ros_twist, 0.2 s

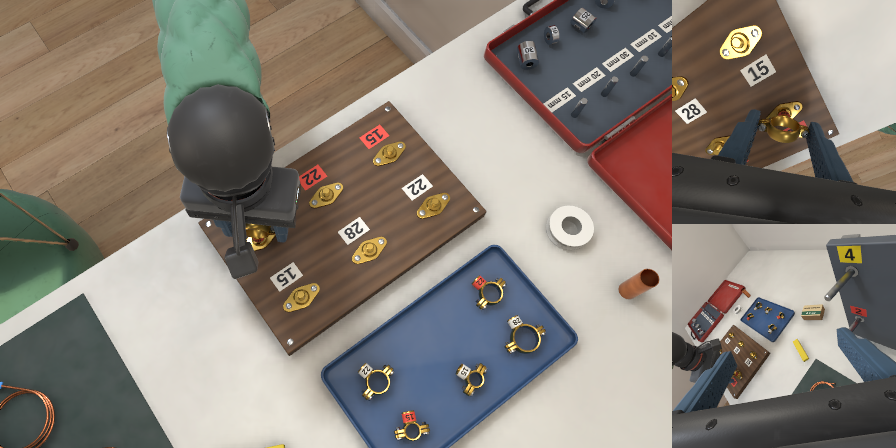R 596 -405 291, 86 11 -49, -5 -95 -31, 110. L 755 -87 60, 0 0 -100, -100 9 0, 52. Camera 860 -331 708, -2 36 -93, 100 3 -1

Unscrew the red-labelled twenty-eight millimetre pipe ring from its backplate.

right_twist: {linear: {x: 0.000, y: 0.000, z: 0.000}, angular: {x: 0.00, y: 0.00, z: 0.00}}
right_gripper: {position: 0.110}
left_twist: {linear: {x: -0.001, y: -0.002, z: 0.001}, angular: {x: -0.01, y: 0.00, z: 2.11}}
left_gripper: {position: 0.044}
